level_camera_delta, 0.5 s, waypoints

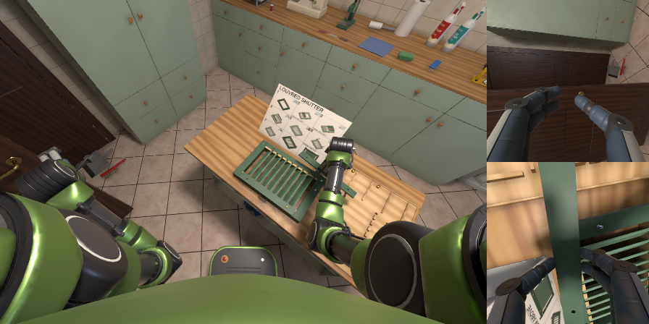R 394 825 426, -12 99 -11, -72 -17 -68, 33, tips 0 -26 145, 12 25 147, -12 25 146. L -583 506 302, -71 26 66, 16 97 -21, 20, tips 0 19 146, 12 -18 147, -12 -18 147. Base. Camera 931, 0 87 50, 100 0 0

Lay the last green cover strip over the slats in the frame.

R496500503500500500485t500511497i500491498m500491498 L495503503500500500499t500500500i500500500m500500500 B500501500
